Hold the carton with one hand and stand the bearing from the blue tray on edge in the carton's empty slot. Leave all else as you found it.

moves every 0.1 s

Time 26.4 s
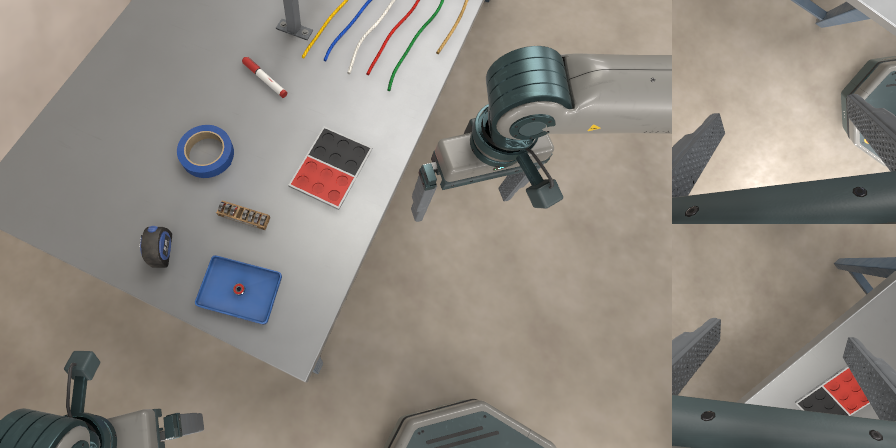C569 R549660317500600500403500477128e634594306 L435680237500600500597500523128e428630154

R501499499500500500460 L501499499500500500460
R499500499499502501460 L503499503500498500460
R495502500499505502460 L505501509500495500460
R488505501497509503460 L509503520500490500460
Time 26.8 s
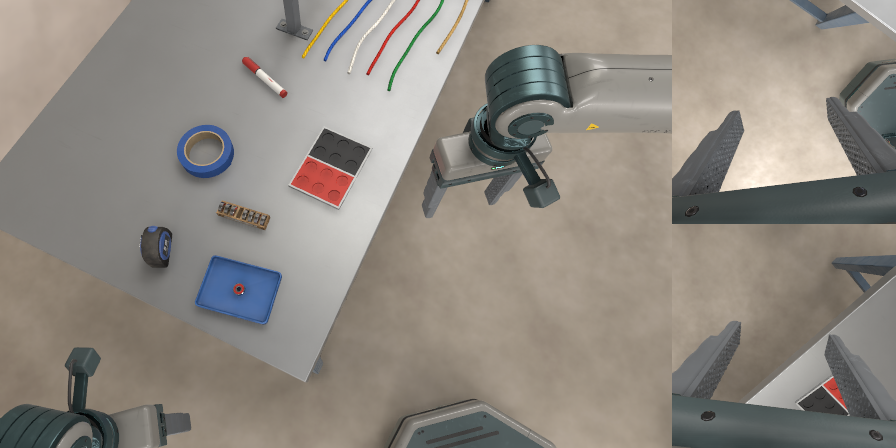C569 R548660317499600499402499480074e634595306 L435680238500600500597500526071e428629155

R481508503495514505460 L512505531500484500460
R474510504494518506483 L515507540500480500486
R471511505494521508500 L517507544500478500500
R470511505494522508500 L518508545501477500500
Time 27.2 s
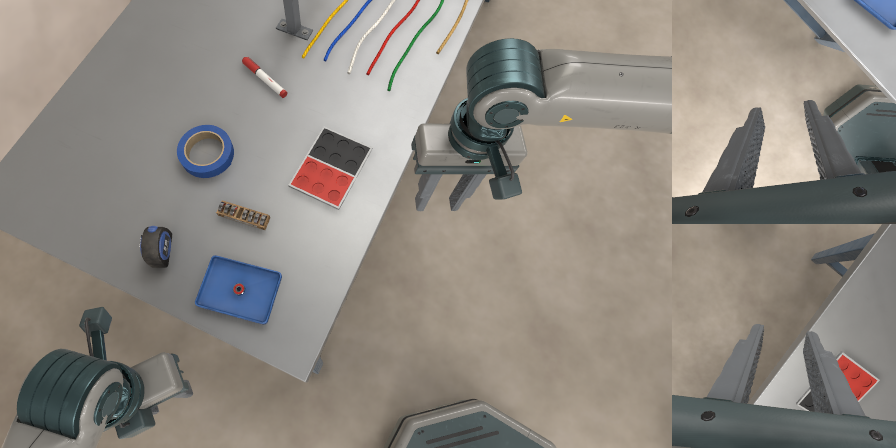C569 R540664319492599493400492501042e630599306 L440683251500600499589500546042e426618166

R470510505493522508500 L518508546501477500500
R470510505493522508500 L518508546501476500500
R470511505493521508500 L518507546501476500500
R470511505494521508500 L518508546501476500500e509469554
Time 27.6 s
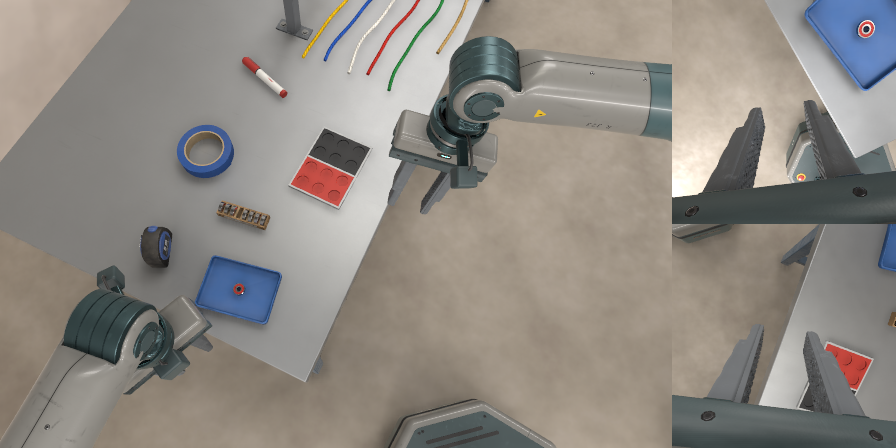C569 R529668321481598489405484526042e626604307 L446686266500600499573501568042e427606183

R470511506494521508500 L518508546501477500500e513467556
R470510506494522508500 L518509547501477500500e517468560
R470510506493522508500 L518510546501477501500e519473559
R470510506493522508500 L518514546501477501500e522477560
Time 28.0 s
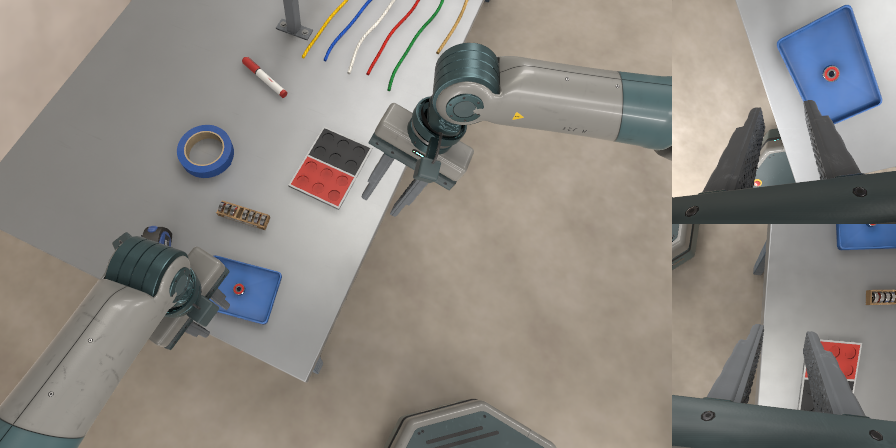C569 R519672323470594488416480550042e622609307 L452690282500600499552501585042e432595201

R471510506493521508500 L518519545501477500500e523485559
R474508505495519508500 L515519539501480500500
R480506504496515506500 L512517531501484500500
R487503503498510504500 L508510519501490500500
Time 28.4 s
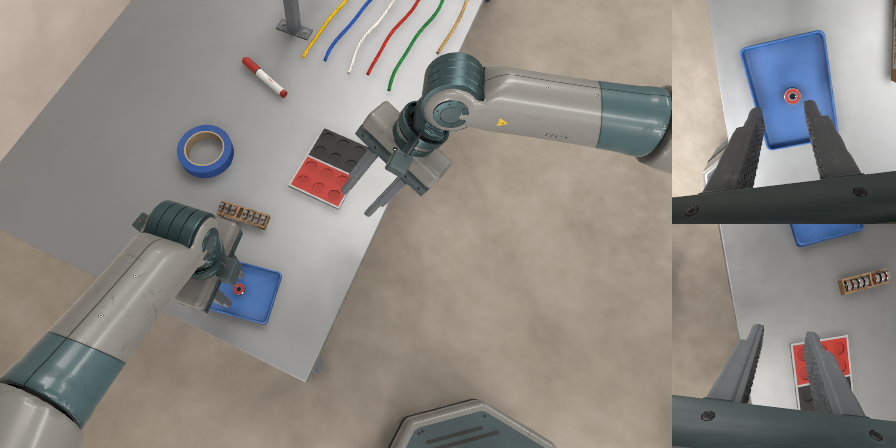C569 R510675326460591489430478568042e619613306 L456696295500600499532501595042e439591219

L505504509
L503501503501498500500
R501499499500500501500
hold
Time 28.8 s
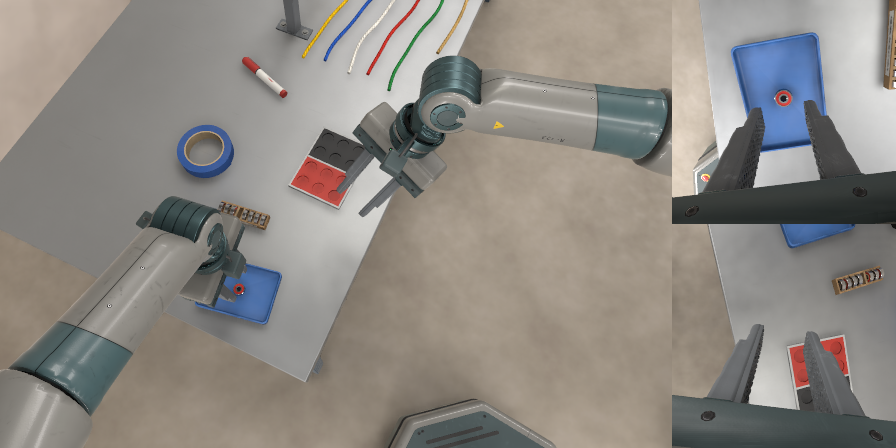C569 R509675326459591490432477570042e619614306 L457697296500600500529500596042e441591221

hold
hold
hold
R502498498 L501497498
L502497497
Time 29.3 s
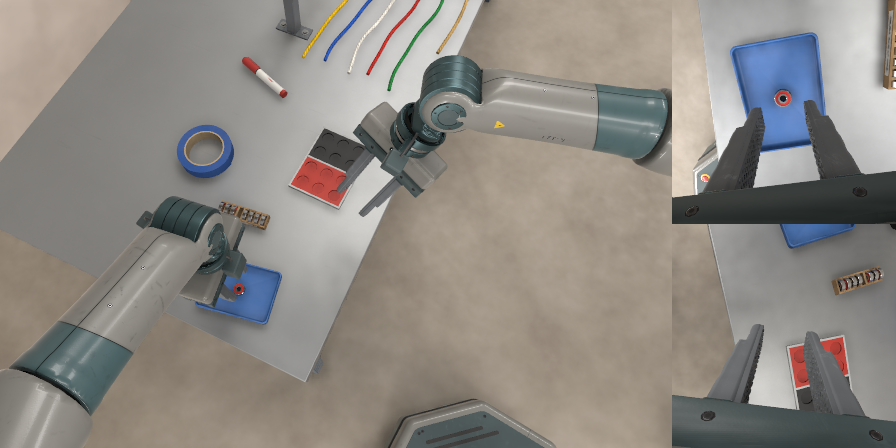C569 R509675326459590489432477570042e619614306 L457697296500600500529500596042e441591221

R503497498
L502498498
R502498499
hold
hold
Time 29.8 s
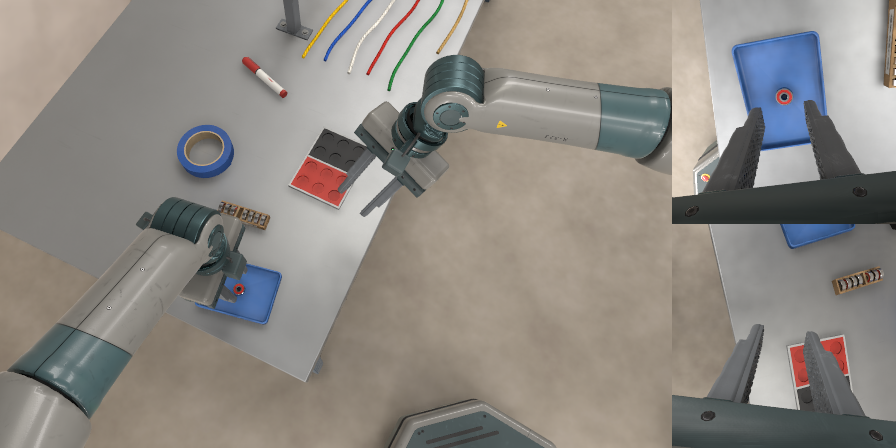C569 R510675326459590490432477570042e619614306 L457697296500600500529500596042e441591221

L502503499
L503508499
L504517499
L504523499
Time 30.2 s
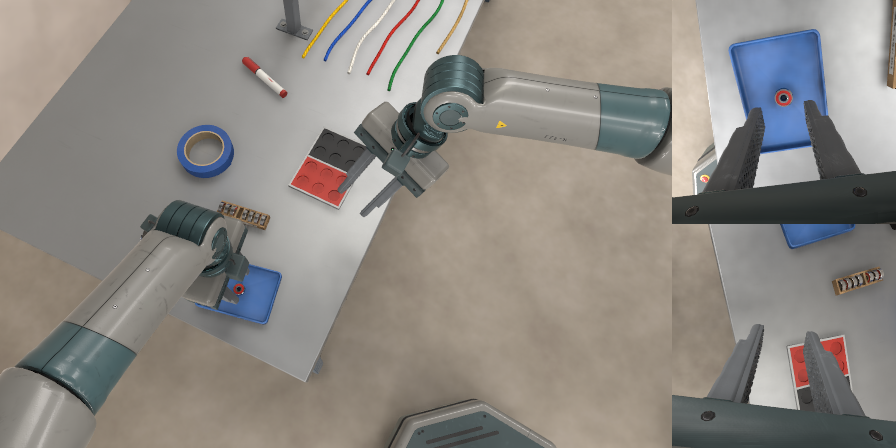C569 R510675326459590490432477570042e619614306 L458700296500600500529500596042e441592222

L503527499e504509514
L502526499e506505515
L501520499e506503514
L502512499
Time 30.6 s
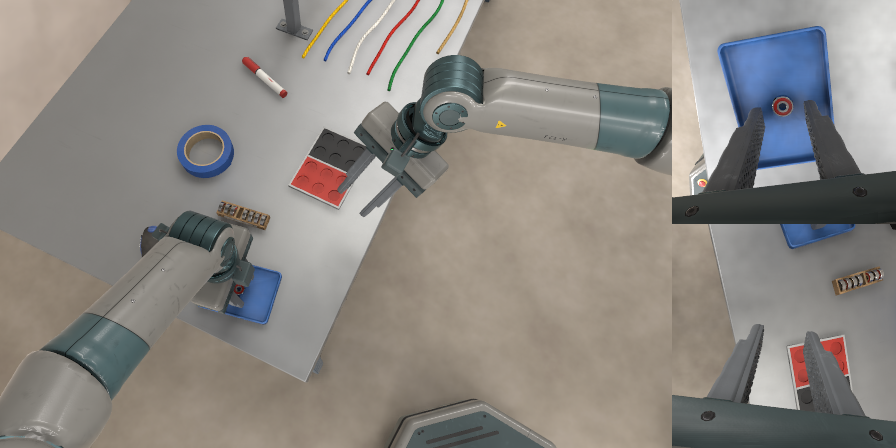C569 R510675326459590489432477570042e619614306 L458709296500600499529500596042e442594226

L501506499
L501501499
hold
L501498499501500500476
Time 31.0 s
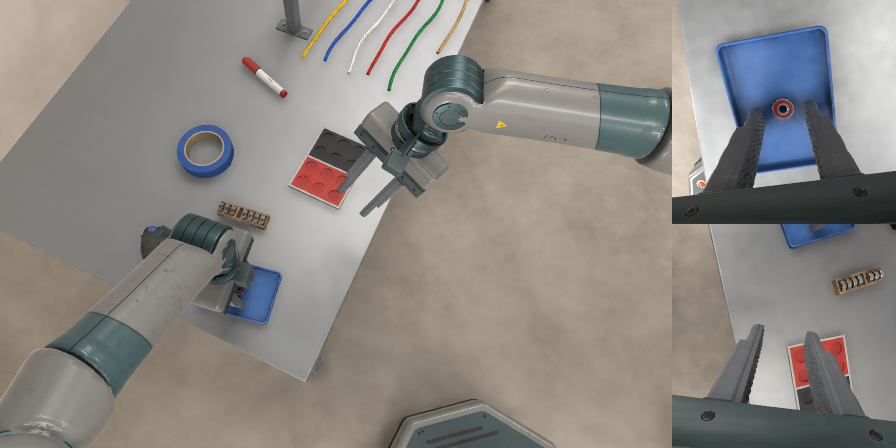C569 R510675326459590489432477570042e619614306 L458710296500600500529500596042e442594227

hold
hold
hold
R500499499
R497501499499503501500
